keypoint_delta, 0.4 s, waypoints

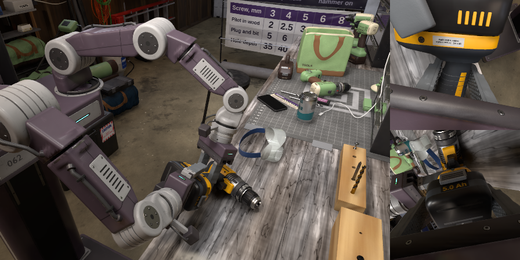R -5 514 515, 35 46 82, -40 86 -31, 94. L 20 575 578, -32 91 -26, -51 6 86, 43. Camera 638, 0 56 83, 100 0 0

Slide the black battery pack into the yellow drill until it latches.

R480475462497504499500496502 L501496501506499490496500507
